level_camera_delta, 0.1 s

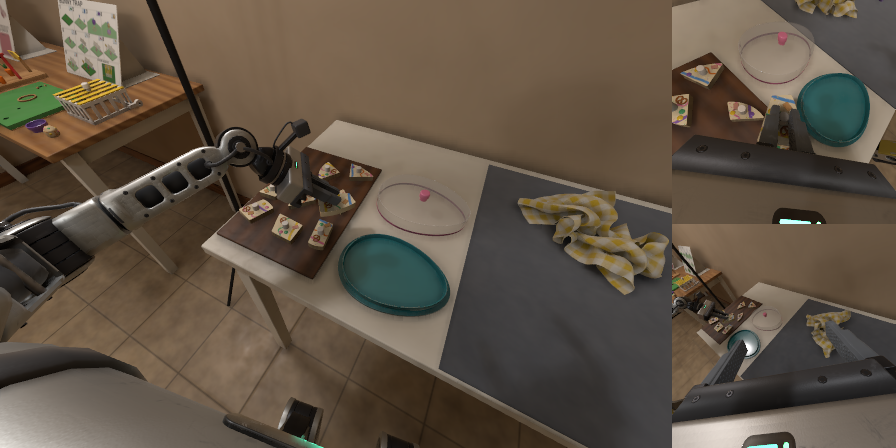R 471 91 78, -25 44 86, 96 0 27, 110. L -5 374 400, 77 62 11, 14 1 -99, 14. Base. Head 17 49. Camera 476, 0 76 65, 100 0 0

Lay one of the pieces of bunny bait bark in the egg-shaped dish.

R500500500 L518500466500518499495 B500500500 E500500
